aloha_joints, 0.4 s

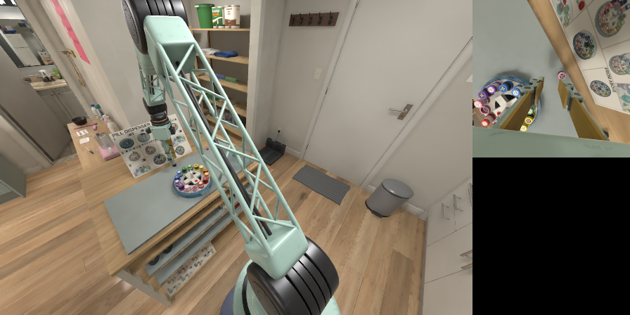R joints 7 46 90 0 46 -60, 874 -99 112, -2 1 -100, 80 -60 -2, 42. Torso joints 166. Base. Camera 41 150 746, 55 -54 -64, -70 -71 0
[0.119, 0.799, 1.568, 0.006, 0.799, -1.048, 0.24, 0.166, 0.000, 0.000, 0.000]

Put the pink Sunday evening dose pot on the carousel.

[0.123, 0.856, 1.503, 0.007, 0.779, -1.055, 0.24, 0.166, 0.000, 0.000, 0.000]
